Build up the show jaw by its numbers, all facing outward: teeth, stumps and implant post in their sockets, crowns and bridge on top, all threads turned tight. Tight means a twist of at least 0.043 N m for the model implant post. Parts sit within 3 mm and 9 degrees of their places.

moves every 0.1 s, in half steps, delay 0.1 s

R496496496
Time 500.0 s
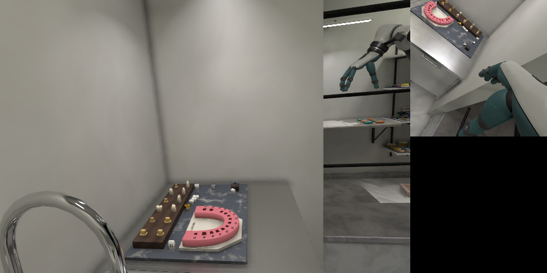C511 R659514504500600500401500514096t515488623i521606624m504606625r487607622l472604602e737524506

R498492496e493504509
R500480496e497492506
R500464496e499476506
R500452496e499460506
R498442496e506444497
R496438496e511434489
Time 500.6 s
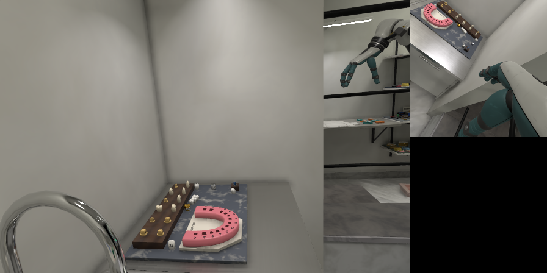C511 R659508504500600500401500514096t515488623i521606624m504606625r487607622l472604602e738517505

R496444496e504446498
R496452496e495464513
R494452499e495464513
R494454499e495464513
R494452497e497462508
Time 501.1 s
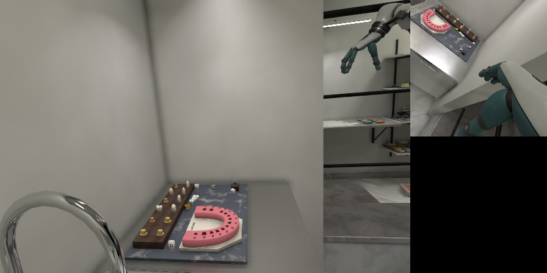C511 R659495504500600500401500514096t515488623i521606624m504606625r487607622l472604602e741501503

R495452494e495464511
R496452496e493466513
R494456497e490470517
R494460497e486478522
R494470497e478496535
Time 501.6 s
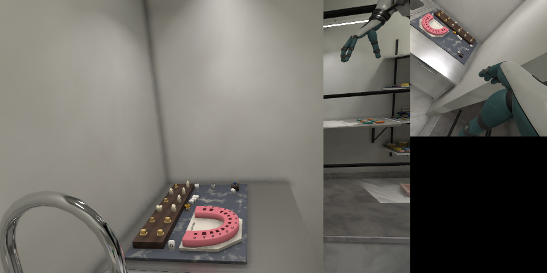C511 R659483504500600500401500514096t515488623i521606624m504606625r487607622l472604602e741488504

Re479508528
hold
hold
R498494496
hold
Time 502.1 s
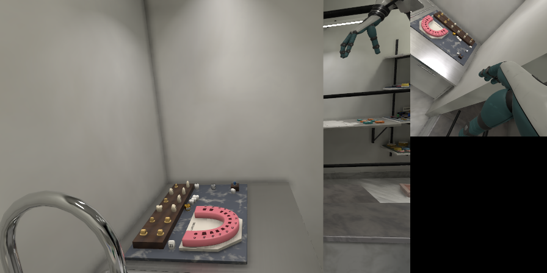C511 R658481504500600500401500514096t515488623i521606624m504606625r487607622l472604602e739488507

hold
B499501502
B497505512
B493510527
B489516543
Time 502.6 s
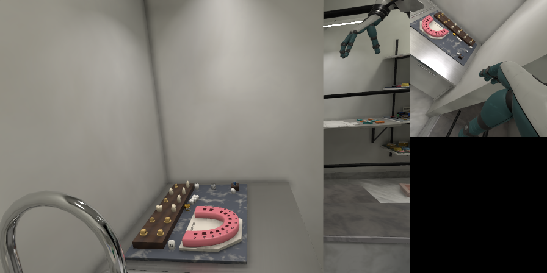C511 R657481503500600500401500512096t515488623i521606624m504606625r487607622l472604602e738488506

B485521556
B482524564
B481526569
B481526570
B481525567
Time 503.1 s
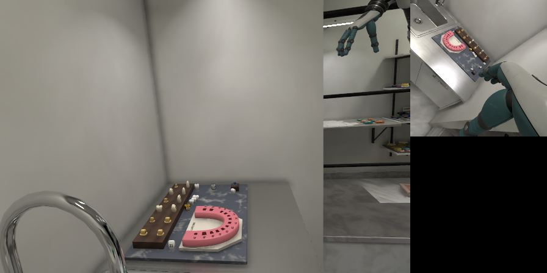C511 R643480480500600500400500492096t515488623i521606624m504606625r487607622l472604602e722487501

B483522560
B487518548
B492512533
B496507518
hold
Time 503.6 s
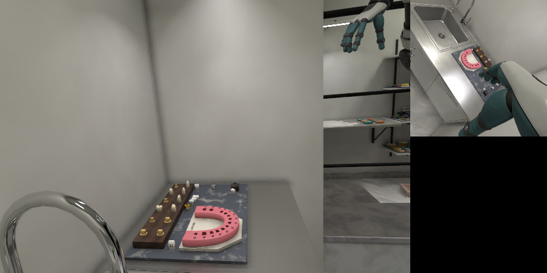C511 R635480458500600500404500472096t515488623i521606624m504606625r487607622l472604602e706488494

hold
hold
hold
hold
hold
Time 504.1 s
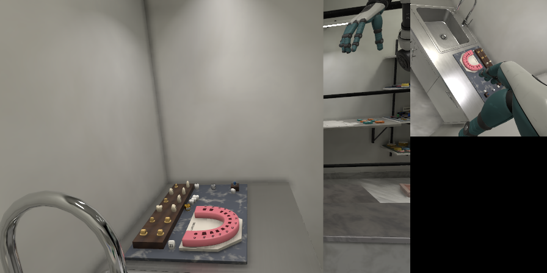C511 R633480457500600500404500471096t515488623i521606624m504606625r487607622l472604602e706487493

hold
hold
hold
hold
hold
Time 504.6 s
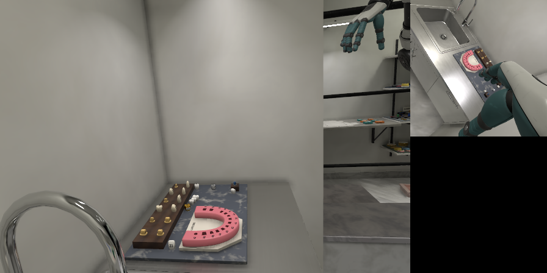C511 R634480457500600500404500471096t515488623i521606624m504606625r487607622l472604602e706488493

Ri499500500m500491500r500498500
Ri497500500m500470494r500475500l501490505
Ri495500500m501447474r501445484l504460505
Ri495500500m502448453r502440459l507438484
Rm502468456r503460446l506447458
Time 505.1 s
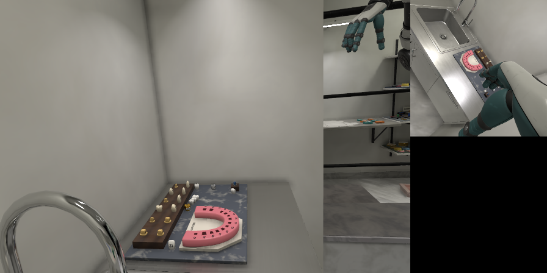C511 R634480457500600500404500471087t515488623i518605624m504575619r488580621l473591608e706487493

Rr501486460l503473456
Rm501499492r501498482
Rm500500498r500500495l500501489
hold
hold
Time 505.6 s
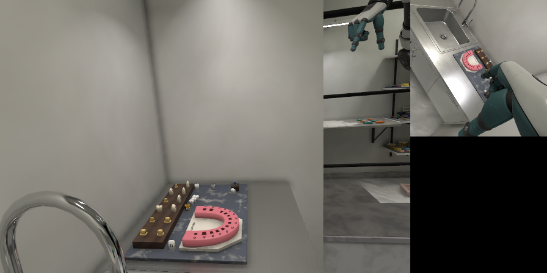C511 R634480457500600500404500471072t515488623i515605624m506544575r490540567l478538563e706487493

hold
hold
R493496495
R484498498
R472502499500502502500
R458506501
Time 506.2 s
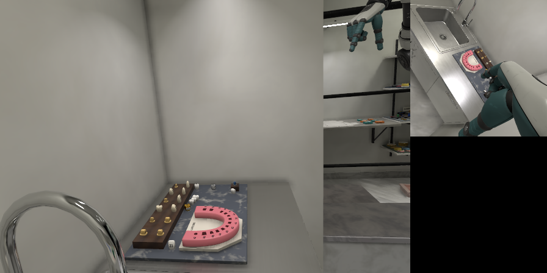C511 R632481457500600500404500471072t515488623i515605624m506544575r490540566l478539560e705487493

R446510502502504502500
R434514505502504502500
R424518504500506504500
R416526503500506504500
R408534502500506504500
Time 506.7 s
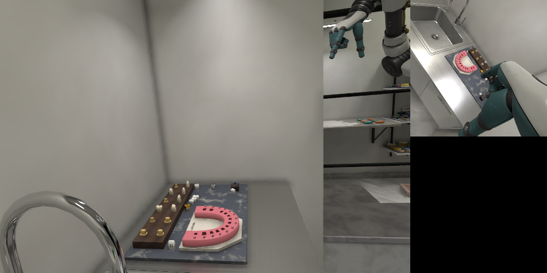C511 R614486459497600500403497476072t515488623i515605624m506544575r490540566l478539560e689494495

R401542501500508504500
R399552499500510504500
R397564495498512504500
R397574493498512502500
R399584493498514502500e436570481
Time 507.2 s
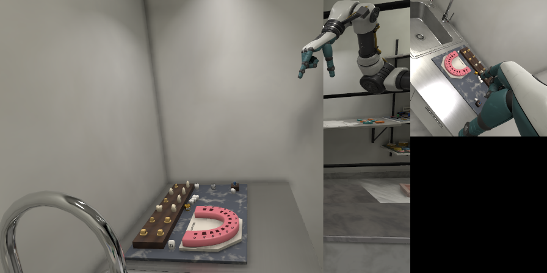C511 R588503460495600499401495484072t515488623i515605624m506544575r490540566l478539560e667509493

R409592492498516502500e441576478
R416602487498516502500e442590470
R426608486500516500500e452596467
R434614487500516500500e462594464
R446614486500518498500e474594465
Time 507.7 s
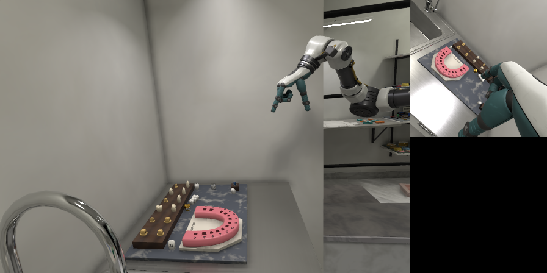C511 R568530458495600498400495498072t515488623i515605624m506544575r490540566l478539560e653532486

R460616484500518498500e484592462
R472610485500518498500e494582462
R482608484502516498500
R490602485502514498500
R496590486502514496500
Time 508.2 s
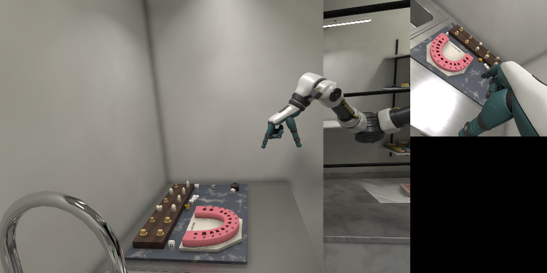C511 R561557455497600498401497512072t515488623i515605624m506544575r490540566l478539560e651551477

R503578488502512496500
R507566487504510498500
R507554489504508498500
R507540491502506498500
R505526493502504498500
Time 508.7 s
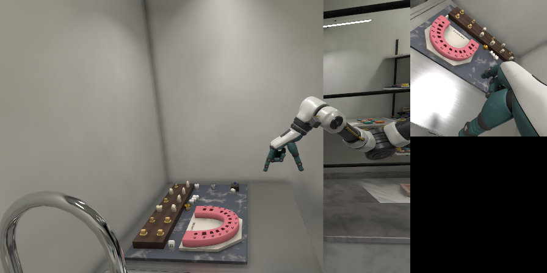C511 R561576453500600500402500521072t515488623i515605624m506544575r490540566l478539560e653565468

R504512496
hold
R502496498
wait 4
R502494496
R504492496
hold
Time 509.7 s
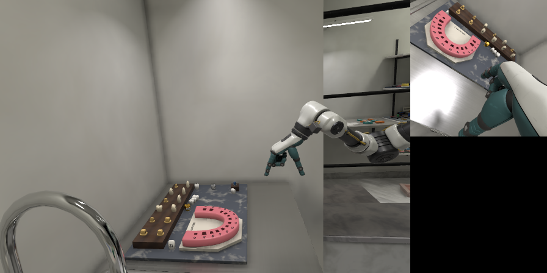C511 R562578452500600500403500522072t515488623i515605624m506544575r490540566l478539560e654568466

hold
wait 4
B500499501
B503493504
B507484509
B511474515
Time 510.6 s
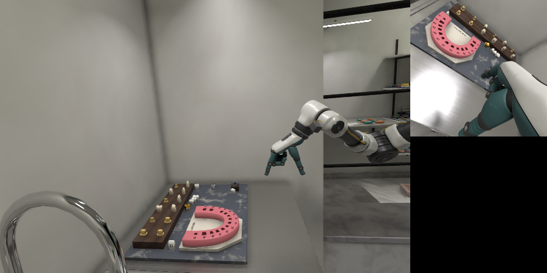C511 R561577451500600501402500521072t515488623i515605624m506544575r490540566l478539560e651567468

B514464521
B518456526
R496500500 B521449530
B523445533
B525442535
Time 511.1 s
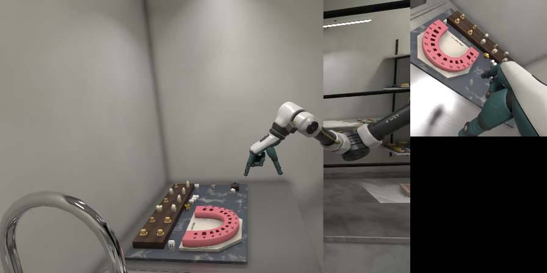C511 R541578456500600500401500514072t515488623i515605624m506544575r490540566l478539560e632567479

B526440536
B524442534
B523445533
B521450530
B519456526
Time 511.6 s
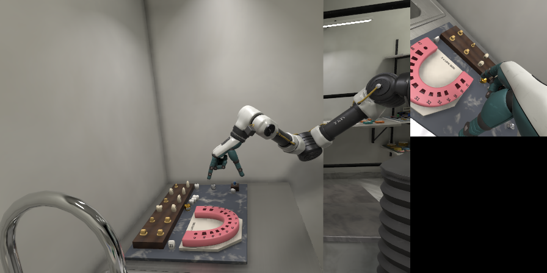C511 R508578459500600500400500501072t515488623i515605624m506544575r490540566l478539560e596568492

B515463522
B511472517
B507481512
B504491505
hold
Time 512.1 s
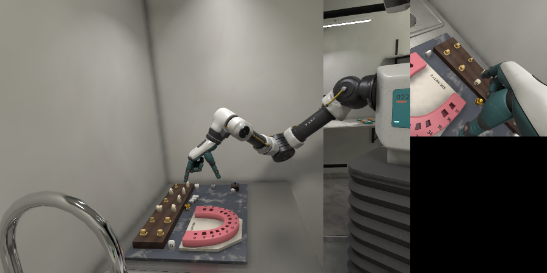C511 R490578458500600500400500493072t515488623i515605624m506544575r490540566l478539560e574568498

hold
hold
hold
hold
hold
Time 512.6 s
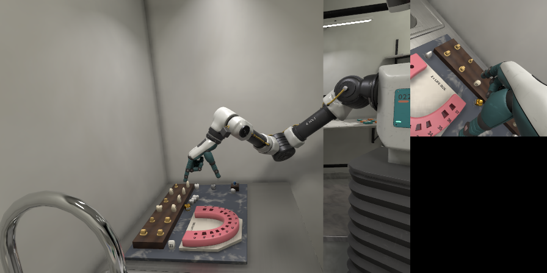C511 R490578458500600500400500493072t515488623i515605624m506544575r490540566l478539560e574568499

hold
hold
R504496498
hold
hold
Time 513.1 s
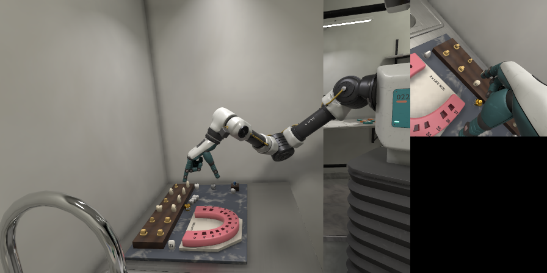C511 R490578458500600500400500493072t515488623i515605624m506544575r490540566l478539560e574568499

hold
hold
R502496498
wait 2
R490510505509500507500t500510502i500484502
R479524510518500514500t500512502i500483502
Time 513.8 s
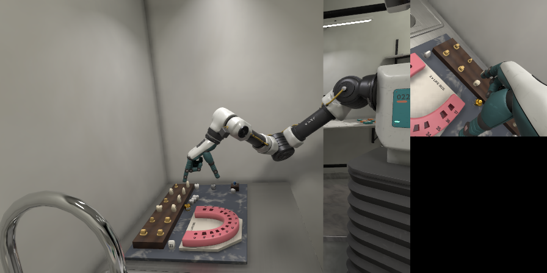C511 R489578459500600501400500493072t515488623i515605624m506544575r490540566l478539560e574568499

R471536515522502518500t500512501i500485501
R468540518526502521500t500510500i500489500
R468544518527504523500t500509500i500489500
R468544518527504523500t500510500i500489500
R472538517524504519500t500510500i500489500
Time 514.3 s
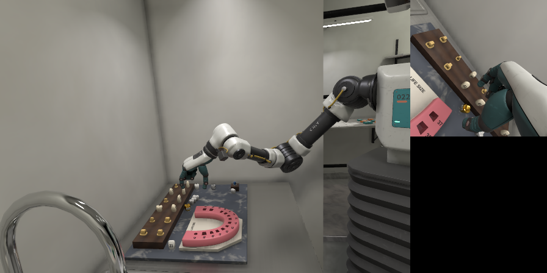C511 R479590464481595524402482493039t515507625i515579626m506544575r490540566l478539560e579579487

R477530515520504516500t500509500i500495500
R489516507t500509500i500494500
Rt500509500
R502496500500500502500t500501499i500495499
Rt501515496i502482495m500500498r500500498l501500498
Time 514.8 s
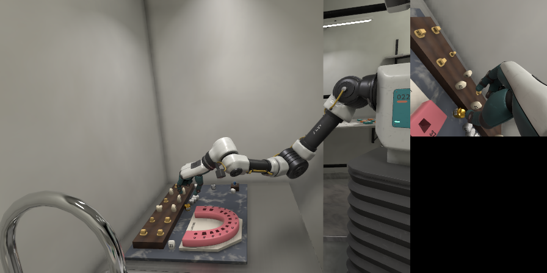C511 R476594467475591533403476493022t515520625i515571626m506544574r490540566l478539560e581581483

Rt500506499i500494499m500500499r500500499l500500499
R511498507500508500500t501517497i502486497m500500498r500500498l500500498
R525500523500520500500t499496502i498510503m500500501r500500501l500500501
R539504540500530500500
R546506553500536500500
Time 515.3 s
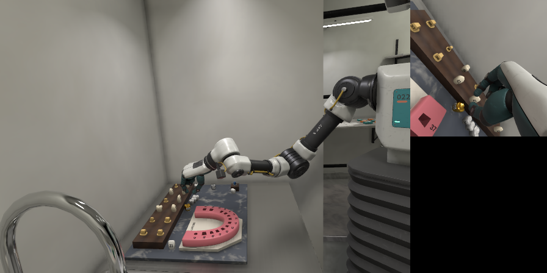C511 R479595470478591534403476502009t516529623i516562625m506544573r490540565l478539559e582582484

R550508557500538500500r500500501
R550506557502540500500
R550506555502540500500
R550508555502542500500
R550508557500540500500
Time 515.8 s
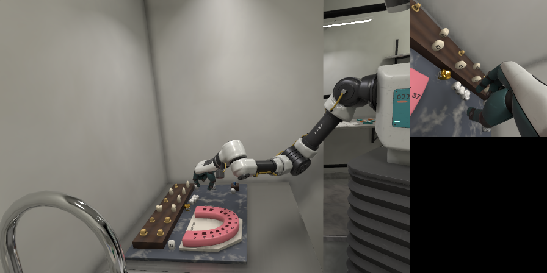C511 R492598485491591540409475535018t515523625i515570626m506544574r490540566l479539560e587582492

R550508557500540500500
R546506553500538498500
R539506544500534498500
R528502531502522498500
R513500513502510500500
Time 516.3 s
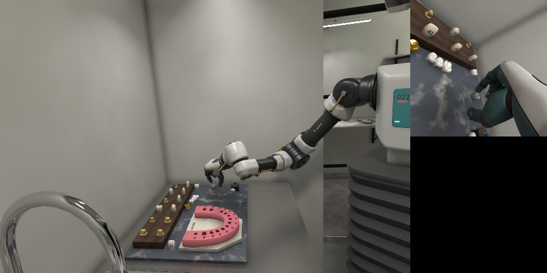C511 R503600499504591540425476562019t515523625i515570626m506544574r490540566l479539560e589579500

hold
hold
R502496498
hold
R500496502
R498498516504506504500
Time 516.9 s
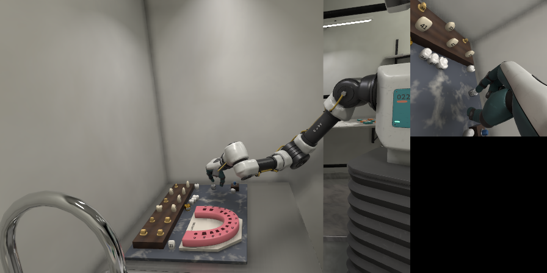C511 R504600500505591541427475564019t515523625i515570626m506544574r490540566l479539560e590579501

R496498535507512507500
R494498553511518513500
R493496563516522514500
R491498565516524514500
R491498563515522512500
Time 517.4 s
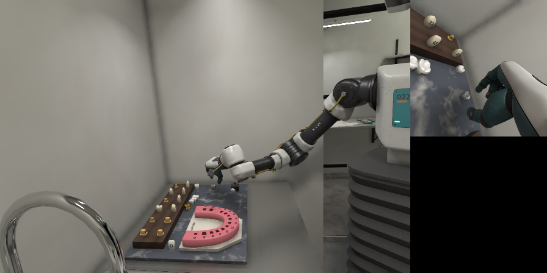C511 R503600510504588547437465569019t515523625i515570626m506544574r490540566l479539560e589576504

R494498553515518510500
R496496541513514509500
R498496520
hold
hold
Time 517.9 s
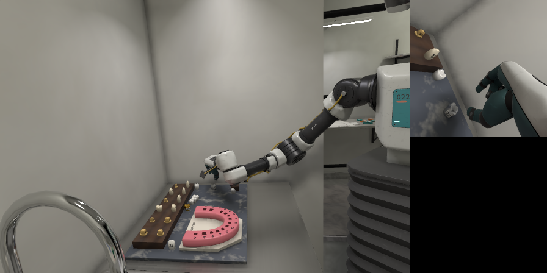C511 R501600523504583556451453573019t515523625i515570626m506544574r490540566l479539560e587575505

hold
R494500481496492504500
R488504463493484509500
R482508448491478513500
R479510440490474515500
R477510436488472515500
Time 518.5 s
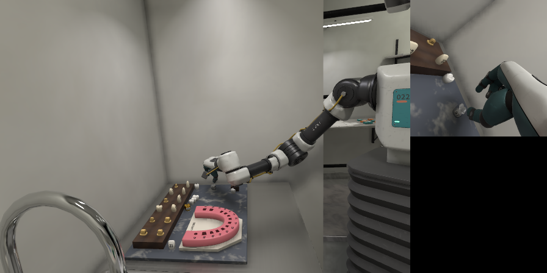C511 R498602517494585553446453570019t515523625i515570626m506544574r490540566l479539560e589577504

R477510436486472516500
R477512438486472516500
R477512440486472516500
R480508448487476513500
R486504459489482509500
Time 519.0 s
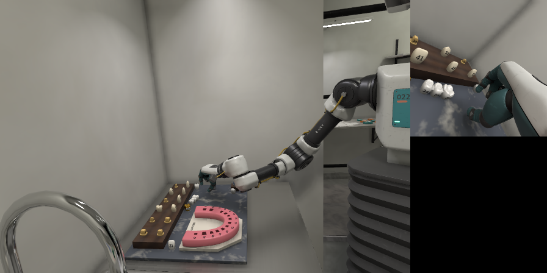C511 R491605501471588538437453561019t515523625i515570626m506544574r490540566l479539560e594581501

R493502477494490505500
hold
hold
hold
hold
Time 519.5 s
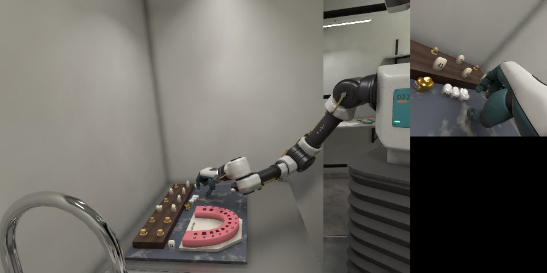C511 R488607495465588531433453558019t515523625i515570626m506544574r490540566l479539560e595582500

hold
R488482499503496490500t500501500
R472470503508492477500
R455470515511490469500
R450484526512488466500
R450488538510484467500
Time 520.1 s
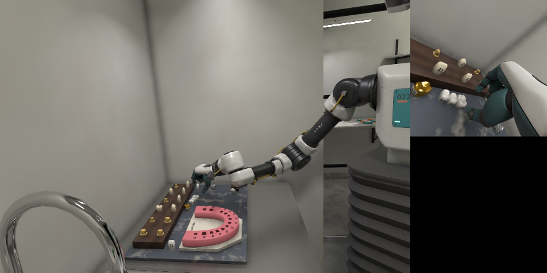C511 R484603497475591534425460553018t515524625i515570626m506544574r490540566l479539560e588579499

R457490547507478469500
R466488556503476472500
R474490559501474472500
R479488565497474472500
R483490566495474474500
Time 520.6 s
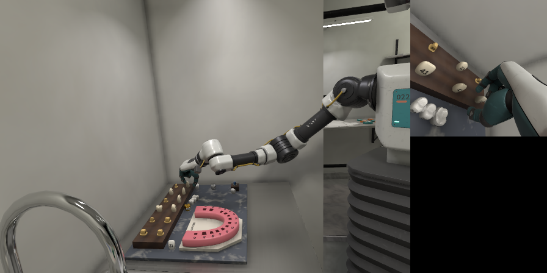C511 R473601509495593536408481535018t515524625i515570626m506544574r490540566l479539560e577570501

R486490558496476478500
R491492545498480482500
R495492525499488490500
hold
hold
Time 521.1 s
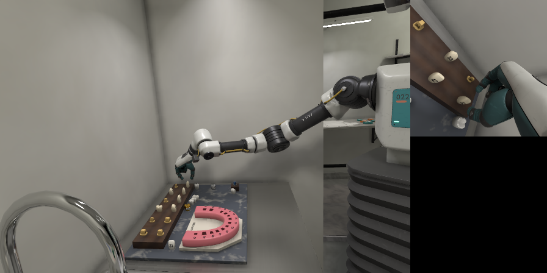C511 R470600523506594533402500518018t515524625i515570626m506544574r490540566l479539560e572560506

R504496498
hold
hold
R502512500t500502499i500497499
R502526500t501506499i501493499m500500499r500500499l500500499
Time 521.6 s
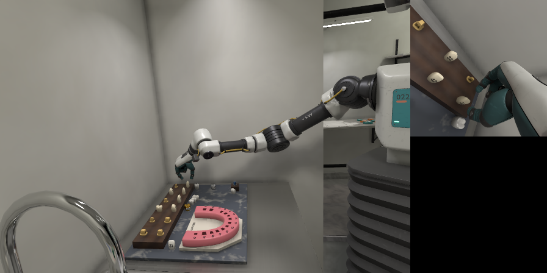C511 R470600523505594534402499518018t515524625i515570626m506544574r490540566l479539560e572560506

R504532500502500498500t500501500i500498500m500500501r500501500
R504526500t500504499i500496499m500500499r500500499
R504522500500500500500t500499500i500501500m500500501r500500501l501500500
R504514500i500501500
R504506500t500498501
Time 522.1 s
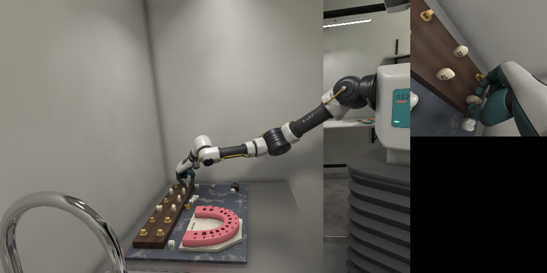C511 R470608523506594534402500518011t515528624i515565625m506543574r490540566l479539559e572563503

hold
hold
R502496498t500506500i500496500
hold
Rt500506500i500495500
Rt500505500i500495500
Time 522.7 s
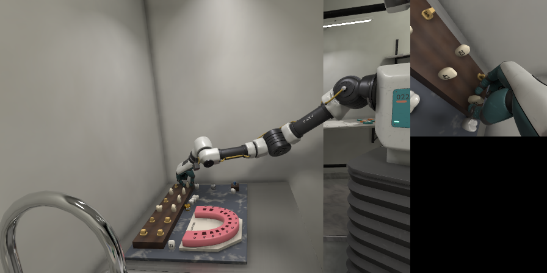C511 R470609523506594534402500518008t515530625i515564625m506543575r490540566l479539559e572563502

Rt500499500i500495500
Rt500499500i500495500
Rt500502500i500498500
Rt501508498i501496499m500500499r500500499
Rt501511497i501495498m500500497r500500497l500500498
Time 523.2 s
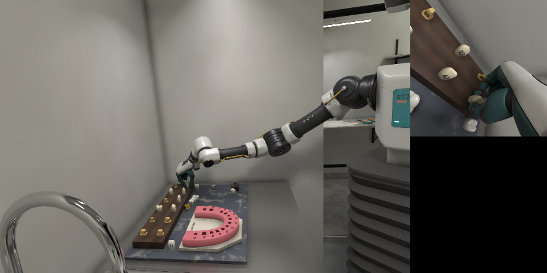C511 R470609523506594534402500518005t515531625i516559626m506543575r490540566l479539559e572563502

Rt501508498i501496498
R504492498t501508498i501494498m500500497r500500497l500500497
R504474498i501493498m500500497r500500497
R503452494500498500500m500500497r500500497l501500498
R513440470502494498500t501506499m500500497l500501498
